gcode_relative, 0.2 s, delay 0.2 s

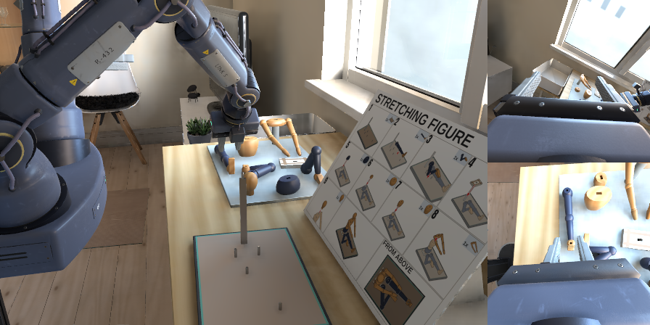R 481 142 86, -4 60 -80, 100 6 0, 33. L 230 434 264, 98 19 -9, 21 -92 32, 110. Base. Camera 317 -891 462, 18 91 -38, 98 -20 -2

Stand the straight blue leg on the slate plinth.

T1 G91 G1 X0.0 Y11.4 Z-16.5
